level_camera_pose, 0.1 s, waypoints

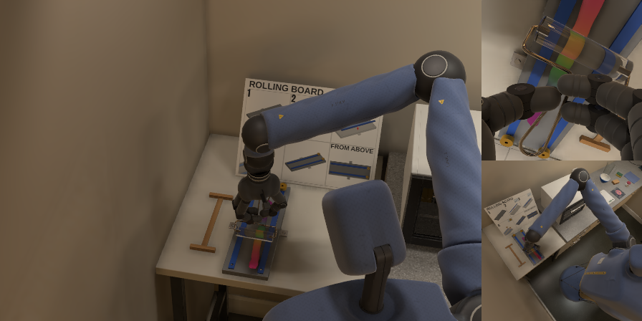R 51 1440 1525, 3 98 18, -98 6 -17, 0, tips 0 -12 159, 15 5 159, -15 10 161. Base. Camera 1527, 0 63 78, 100 0 0
R513860631503598518402506483000t500500500i500500500m500500500 B500500500

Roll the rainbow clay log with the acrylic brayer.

R511860623503598518402506483001t500503498i500500501m500495498
